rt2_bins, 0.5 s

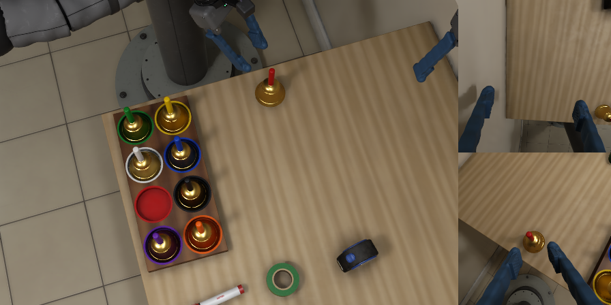R 456 59 148, 40 29 -87, 59 -81 0, 42. L 652 368 242, 0 0 -100, -16 -99 0, 124. Camera 976 -143 1199, -31 8 -95, 35 94 -3

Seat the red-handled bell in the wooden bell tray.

0 127 129 125 127 128 129 169 128 128 128 128 128 128 0
